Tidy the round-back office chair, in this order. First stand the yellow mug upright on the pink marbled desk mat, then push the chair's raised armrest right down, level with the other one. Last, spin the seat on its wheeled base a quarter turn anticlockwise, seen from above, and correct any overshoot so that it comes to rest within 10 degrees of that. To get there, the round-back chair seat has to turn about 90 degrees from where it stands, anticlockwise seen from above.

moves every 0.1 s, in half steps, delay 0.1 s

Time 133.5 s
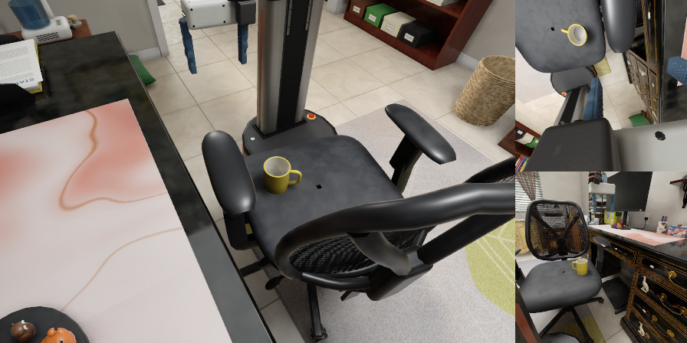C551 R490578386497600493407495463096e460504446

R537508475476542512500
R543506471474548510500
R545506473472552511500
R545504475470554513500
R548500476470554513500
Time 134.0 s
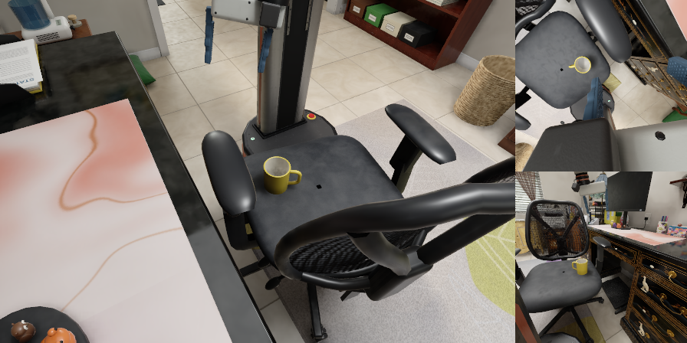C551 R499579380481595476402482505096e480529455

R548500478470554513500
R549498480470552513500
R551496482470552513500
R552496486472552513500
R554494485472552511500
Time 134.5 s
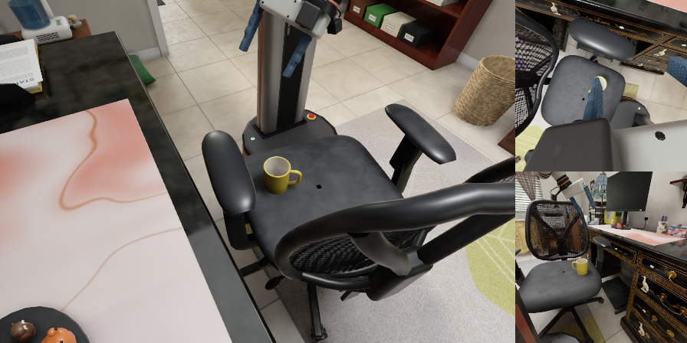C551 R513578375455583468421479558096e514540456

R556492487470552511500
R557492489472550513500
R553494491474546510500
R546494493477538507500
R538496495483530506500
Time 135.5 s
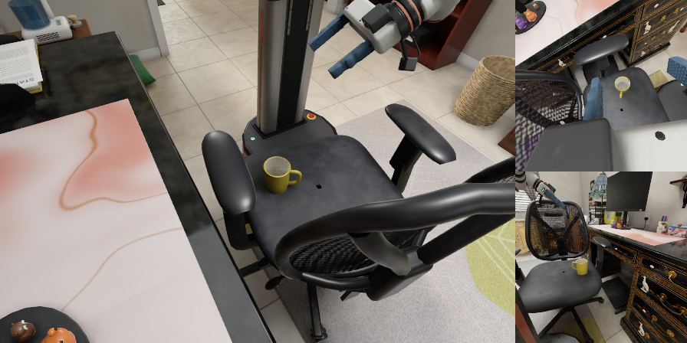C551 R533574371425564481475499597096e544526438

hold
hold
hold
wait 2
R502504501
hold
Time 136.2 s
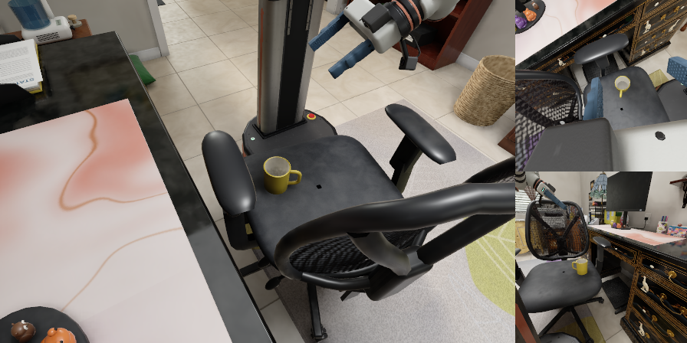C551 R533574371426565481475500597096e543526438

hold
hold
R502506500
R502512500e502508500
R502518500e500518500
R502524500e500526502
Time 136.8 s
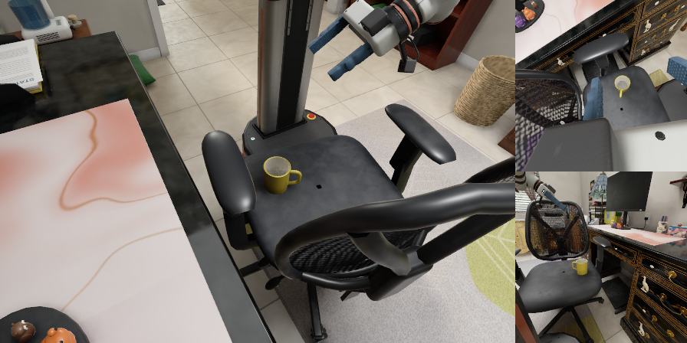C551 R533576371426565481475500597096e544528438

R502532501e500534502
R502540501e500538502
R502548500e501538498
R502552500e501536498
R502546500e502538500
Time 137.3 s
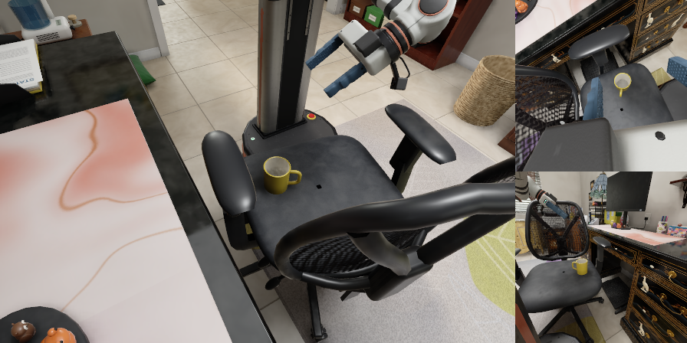C551 R533588371426564481475500597096e544537438

R502538500e500540502
R502538501e500540502
R502538501e500540502
R502540500e500540502
R502540500e500540502
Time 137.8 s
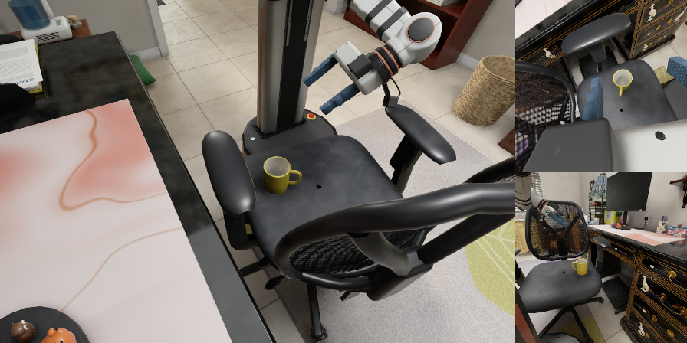C551 R533598371426565481475500597096e544548438

R502542500e500540500
R502542501e500540502
R502538500e500540502
R502538500e500540502
R502538500e500540502
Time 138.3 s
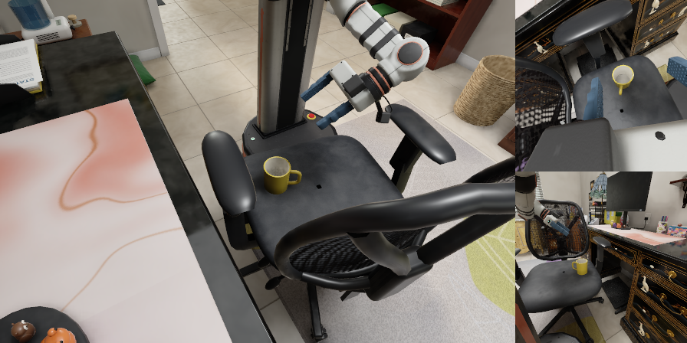C551 R533609371426565481475500597096e544559438

R502542501e500540502
R502544501e500540502
R502542500e500540502
R502538500e500540502
R502538500e500540502
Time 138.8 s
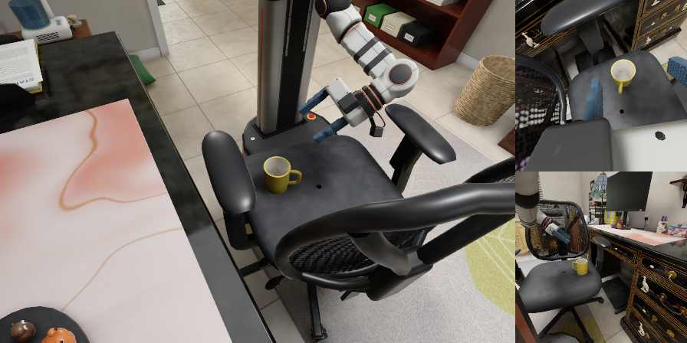C551 R533619371426565481475500597096e544567438

R502542500e500540502
R502542500e500540500
R502540500e500540502
R502540500e500540502
R502542500e500540502
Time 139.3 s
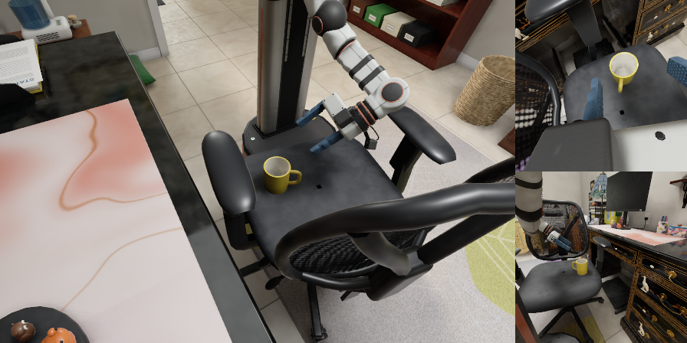C551 R533630371426565481475500597096e544578438

R502540500e500540502
R502540500e500540502
R502542501e500540502
R502542501e500540502
R502540500e500540502
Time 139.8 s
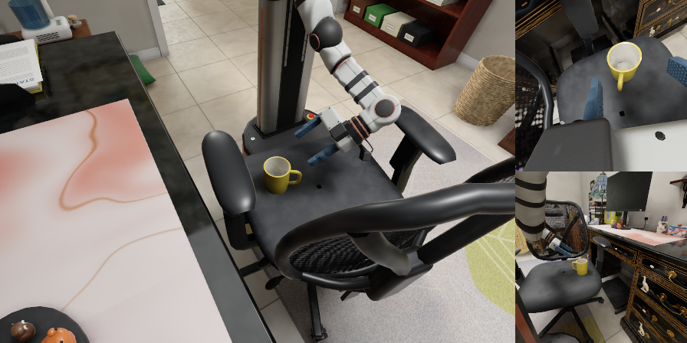C551 R533642371426564481475500597096e544591438

R502536500e500542502
R502530500e499542504
R502524500e499536504
R500516500e500522502
R502510500e500508502
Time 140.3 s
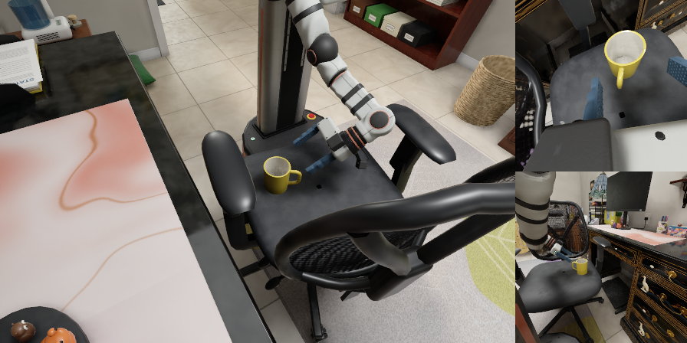C551 R533648371426565481475500597096e544600438

hold
hold
hold
R486506503
R470512503
R456528498500500502500
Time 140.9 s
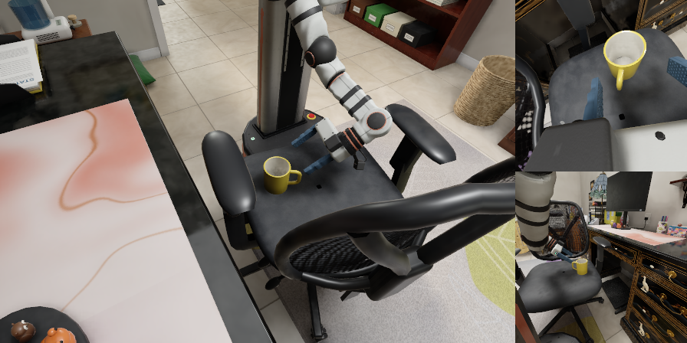C551 R530650371426565481475500597096e541603439

R447542492
R444548489
R448548488
R459540491
R472528494
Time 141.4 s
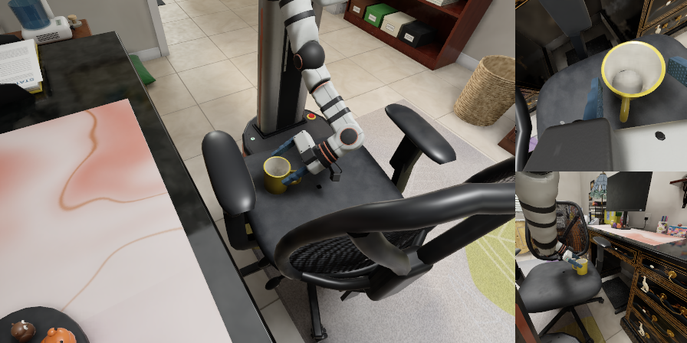C551 R516661369425564481475499597096e535604437

R479520499
R484516502
R492510502
hold
R501504498
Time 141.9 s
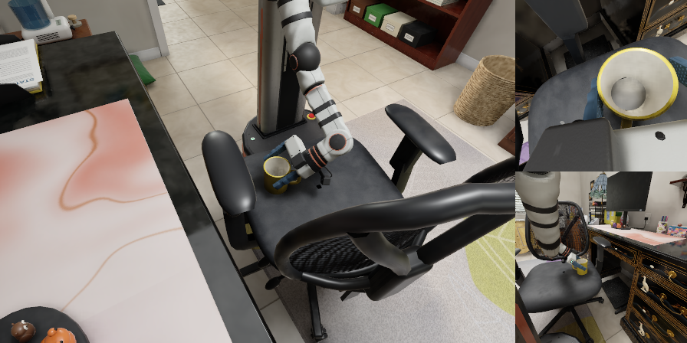C551 R512664369426564481475500597096e532605437

R501504498498500500464
R502502500
hold
R502504500
hold
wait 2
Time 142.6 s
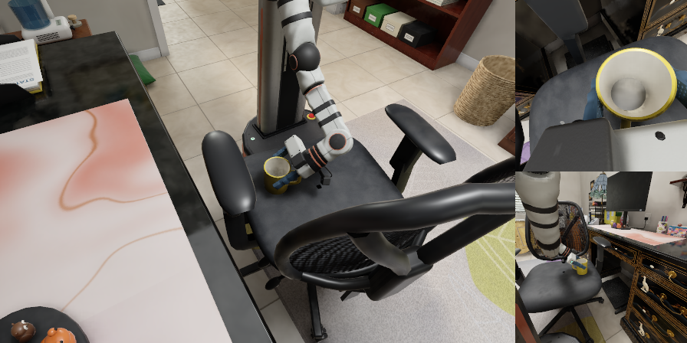C551 R512664369426564480475500597078e532605437

hold
hold
R501506498
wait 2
R500488498
R501468496500498500500
R500440492500496500500
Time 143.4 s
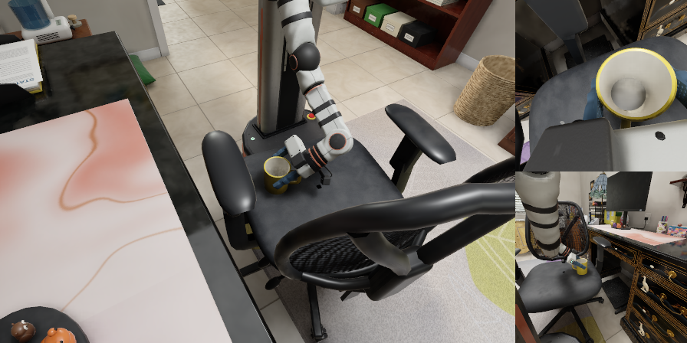C551 R512662369426564480475500597078e531606439

R500416490500494502500
R498400482500494502500
R496392474499496502500
R495388468499496502500
R494388465499496502500
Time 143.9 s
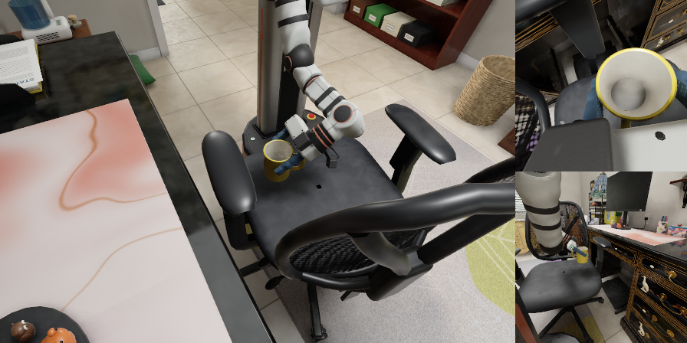C551 R511640364427565477470500595078e529607440

R490390459499494502500
R487392456498494500500
R473396457498494500500
R457404457500492502500
R437418459500492502500
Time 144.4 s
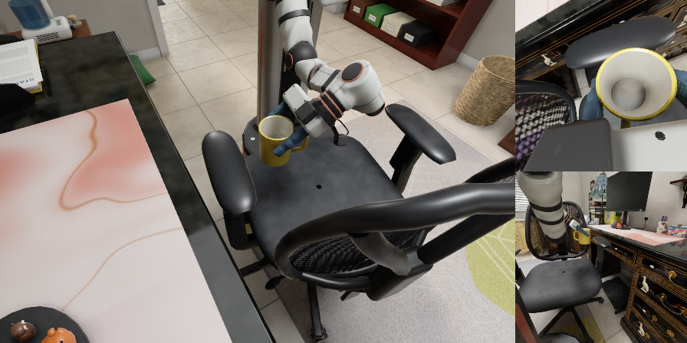C551 R507610353428564473464500593078e527600428

R419432464498492500500
R404448469498492500500
R397460473499494502500
R392474476499494502500
R389484481500494502500
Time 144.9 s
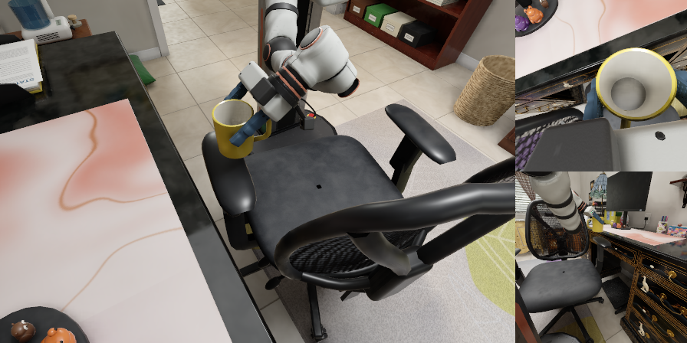C551 R481592342431564466457501590078e506591418

R386492486500496502500
R386496488500496502500
R386498488500494500500
R386498488500494500500
R391500491500496502500
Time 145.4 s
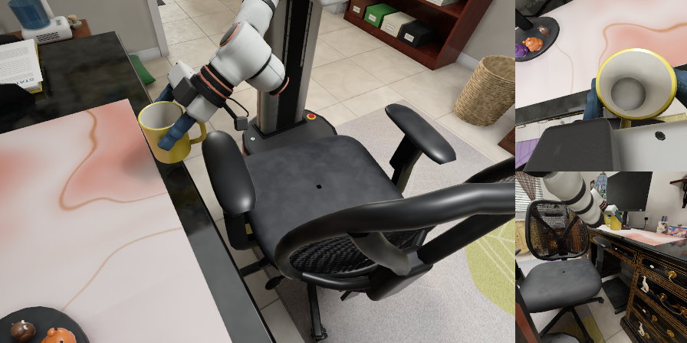C551 R452591337433564462451501587078e487584420

R402504492500496502500
R424518493
R448530498500500502500
R476534502500500502500
R493530504
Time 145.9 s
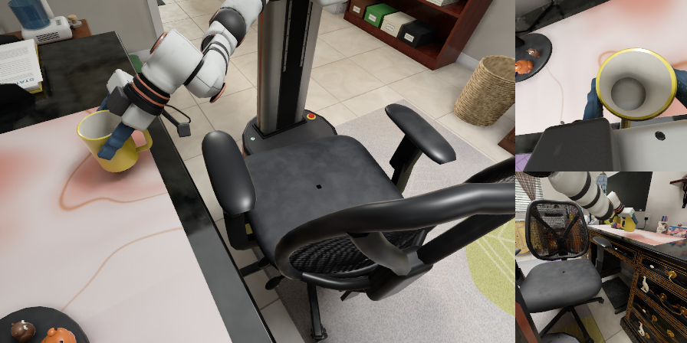C551 R428594333434564459448501585078e481577419

R499518504
hold
R503500505
hold
hold
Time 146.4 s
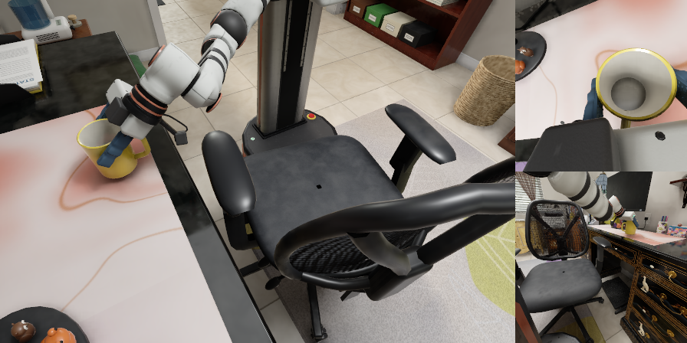C551 R427599333434563460448500585078e481578420

hold
hold
R501498506
R502496508
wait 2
R501498504
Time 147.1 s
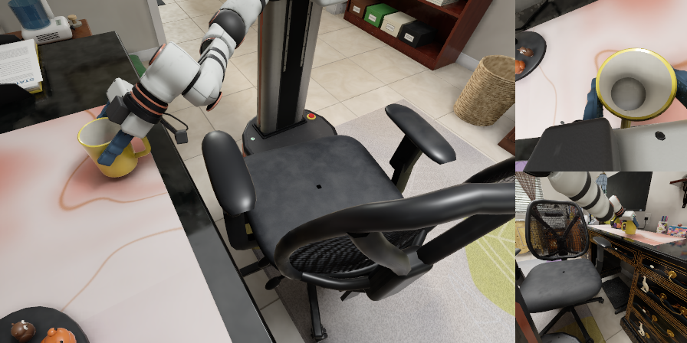C551 R426598334434564460448501585078e480578420

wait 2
R503502503
R503506503
R503508503
R501508504
R501506504
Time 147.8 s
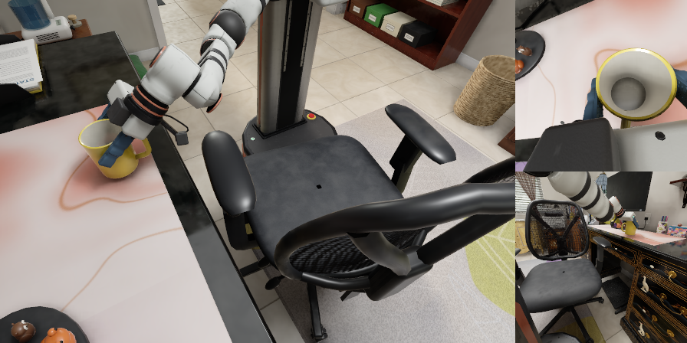C551 R427600334434563460448501585078e480579420

R503506503
R503508503
R503508503
R501508504
R501512504502500500500
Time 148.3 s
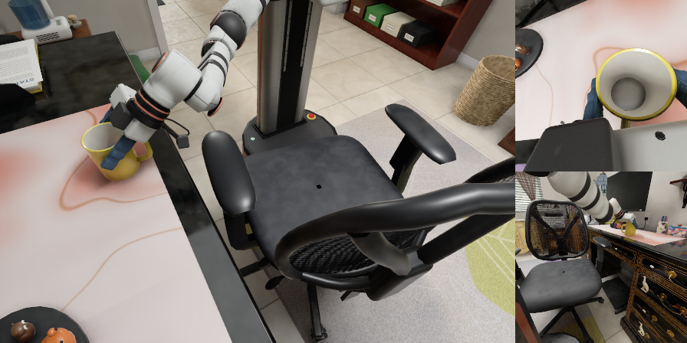C551 R427601334434563459448500585078e481579421

R500500502502500500500
hold
hold
hold
hold
hold
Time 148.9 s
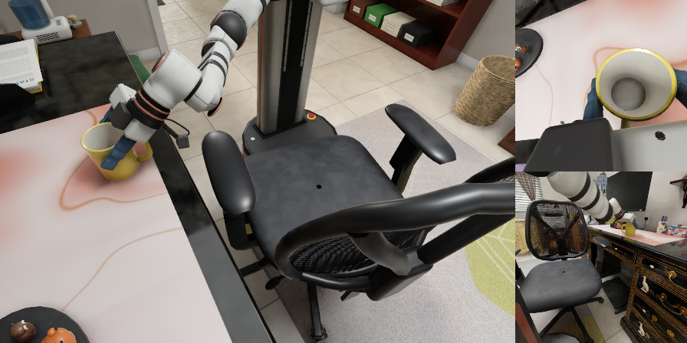C551 R427601334434563459448500585078e481579421

R501502504500500500518
hold
hold
hold
hold
hold
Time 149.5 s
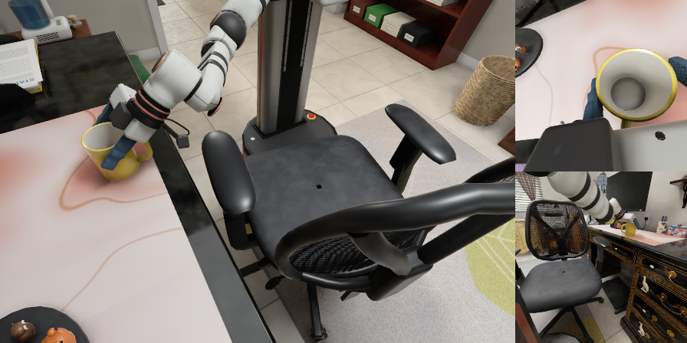C551 R427602334434563459448500585096e480579421

R508488500
R514472499
R522452505
R528436514
R529430520
R534434521501500498500
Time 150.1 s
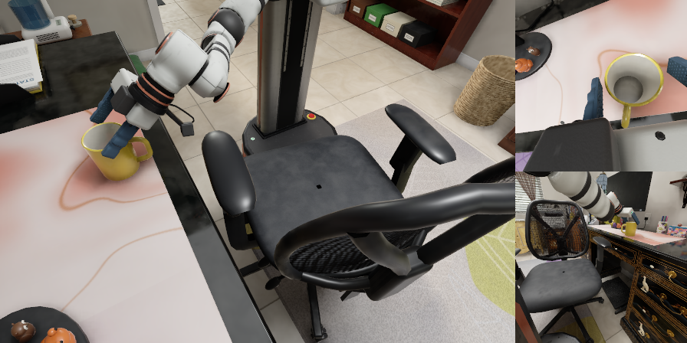C551 R431592335434563460448500585096e479578421

R554462518505498488500
R575494513511494479460
R592530513517492469460
R601558519522490462460
R601568527520490462460
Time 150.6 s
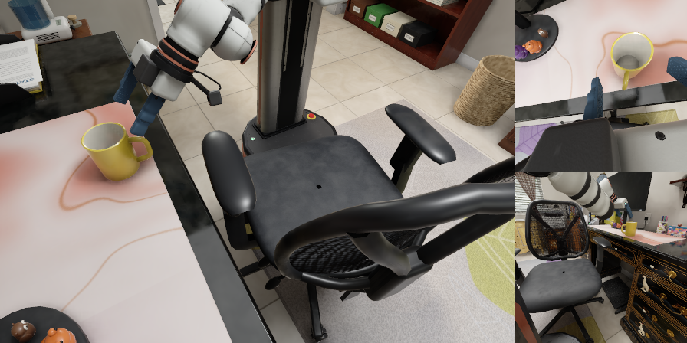C551 R448585339445575463445501584091e480577419

R595572535519492467460
R591574538521492466460
R587576539520492464464
R569576533518492465500
R547570524517492469500
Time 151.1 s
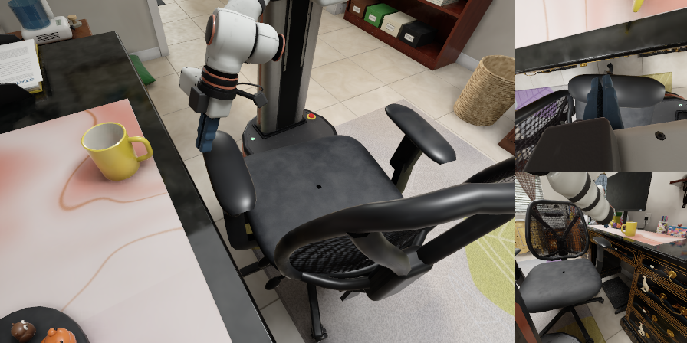C551 R475606348478595477440506580000e478582424

R526554512513494476500
R512538505508496484500
R505520503
hold
hold
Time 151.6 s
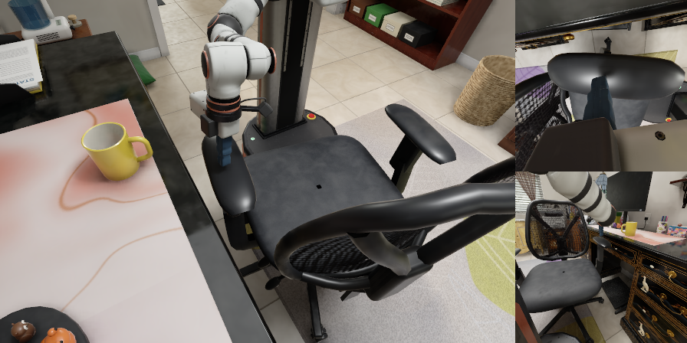C551 R480617350494599484438509578000e478582425

hold
R500500502
R500502502
R500514502
R500528502
R500534502
R500534502
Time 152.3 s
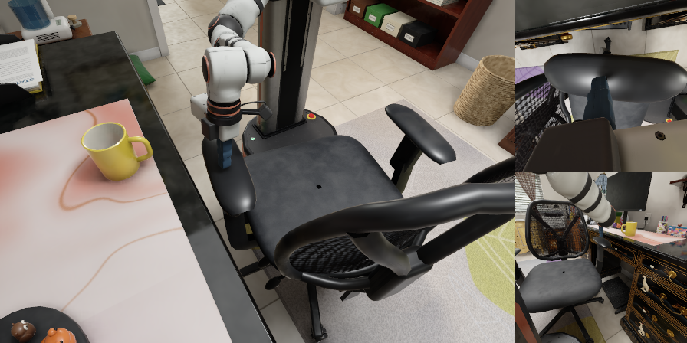C551 R480620350494599484438509578000e478583425

R500538502
R502548501
R502548500
R502542500
R500536502
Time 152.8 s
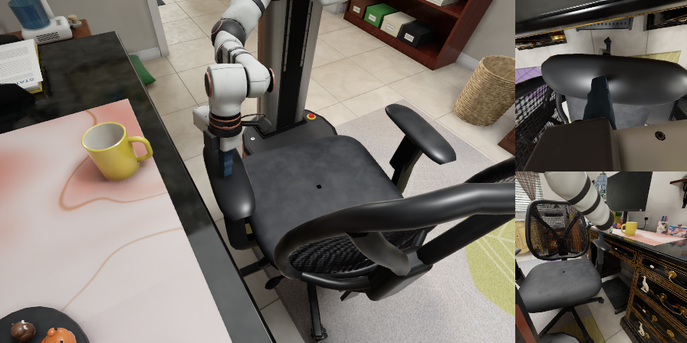C551 R480628350494598484438509578000e480587426

R500536502
R500532502
R502528501
hold
hold
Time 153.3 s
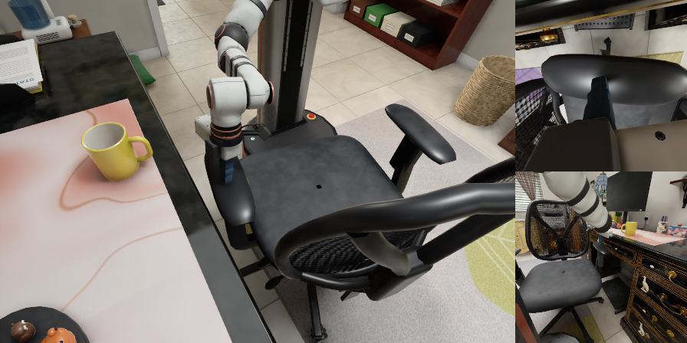C551 R480634350494598483438509578000e482589427

hold
R502500501501498498500
R507482503501496496500
R527462510501494494500
R553460524504490489500
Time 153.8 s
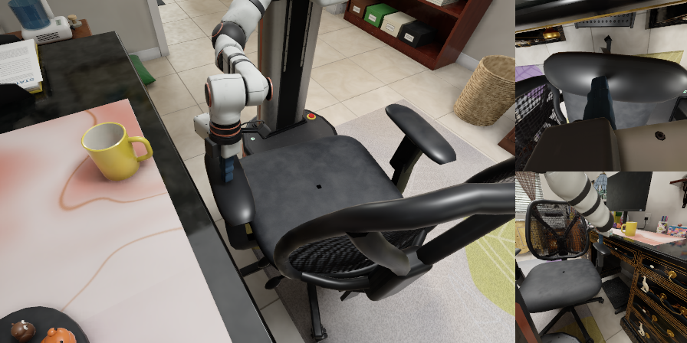C551 R483629351497599484436511576000e479587428

R577492537504486483500
R590530549504486481500
R592546560504488483500
R588548569505488485500
R582550577505488485500
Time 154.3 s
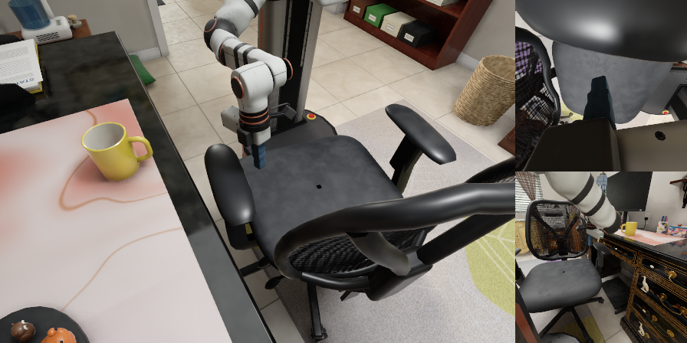C551 R503634363512598487430517569000e474588434

R579550580503490487500
R577550581504492489500
R577550581504492489500
R575550581502492489500
R573548581502492489500
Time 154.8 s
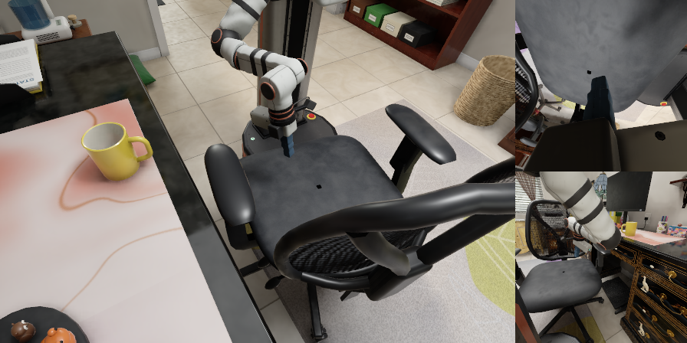C551 R526648388524597491427524563000e479603452

R573548581504492489500
R573550581503490487500
R573550581503490487500
R571548582504492489500
R568550580502492489500
